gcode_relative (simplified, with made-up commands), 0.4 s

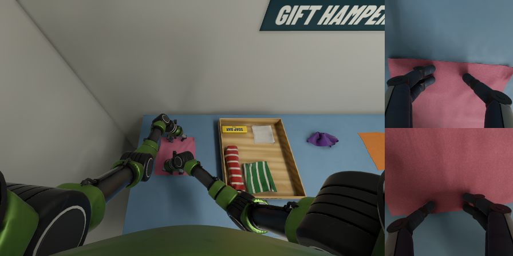R 352 108 18, 1 -1 -100, -2 -100 1, 50, tips 0 -34 146, 12 33 146, -12 33 147. L 561 102 17, 0 1 -100, -2 -100 -1, 50, tips 0 34 145, 12 -33 147, -12 -33 146. Base. Head 0 60. Camera 99 0 990, 50 0 -87, 0 -100 0

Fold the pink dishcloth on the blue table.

T1 G91 G1 X0.0 Y0.0 Z0.0 A0.0 B0.0 C0.0 S23.3
T1 M100 (thumb) 0.0 17.5 -4.3
T1 M100 (index) 0.0 -12.0 -2.0
T1 M100 (middle) 0.0 -12.5 -2.3
T2 G91 G1 X0.6 Y0.6 Z-0.8 A0.0 B0.0 C0.0 S22.1
T2 M100 (thumb) 0.0 -15.6 -3.5
T2 M100 (index) 0.0 12.8 -2.4
T2 M100 (middle) 0.0 12.9 -2.2
